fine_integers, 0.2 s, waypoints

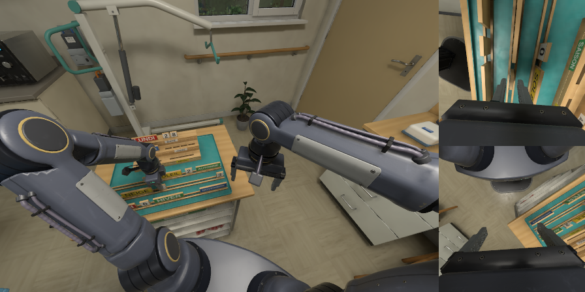R 309 -10 1025, 0 0 -100, 0 100 0, 110. L 319 383 805, 0 0 -100, 86 51 0, 24. Base. Camera 49 23 1432, 66 19 -72, 27 -96 0
30860,-1029,102507,4,-31394,18,11000,31856,38334,80467,15611,27258,9,2374,0,0,0

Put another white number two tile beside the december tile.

30831,-997,102517,4,-31405,6,11000,31843,38391,78303,15619,27245,-29,2374,2,49,-10
